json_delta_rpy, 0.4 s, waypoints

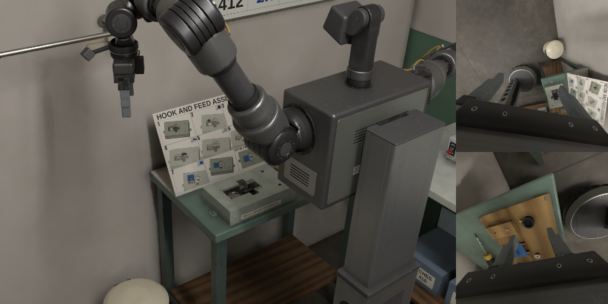R 398 -432 60, 23 14 -96, -97 14 -21, 60. L 344 495 548, 0 0 -100, 86 -51 0, 110. Base. Camera -824 1043 1169, 69 -51 -52, -58 -81 2

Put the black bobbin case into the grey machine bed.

{"right": {"position": {"x": 3.0, "y": -0.1, "z": 2.5}, "rotation": {"roll": -5.0, "pitch": 6.8, "yaw": -6.9}, "grip": 0.48}, "left": {"position": {"x": 0.1, "y": 0.3, "z": -0.2}, "rotation": {"roll": 0.0, "pitch": 0.0, "yaw": 0.7}}, "base": {"forward": 0.4, "left": 0.0, "turn_left": 0.0}}
